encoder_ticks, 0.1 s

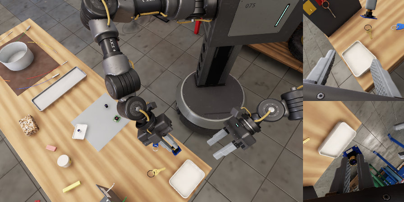R joints -46 120 25 101 -16 26 131, 574 -383 158, 40 57 -72, -28 82 50, 13. L joints 75 -3 -74 79 -39 -25 -140, 591 -240 160, 38 -78 -50, -81 -2 -59, 60. Torso joints 574. Camera 759 -419 819, -49 -4 -87, 4 100 -6
1523,3413,2335,3197,1865,2348,3535,13,2904,2013,1208,2950,1600,1769,456,60,574

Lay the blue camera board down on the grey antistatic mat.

1589,3427,2240,3163,1809,2403,3328,9,2917,2067,1231,3053,1546,1747,518,60,574
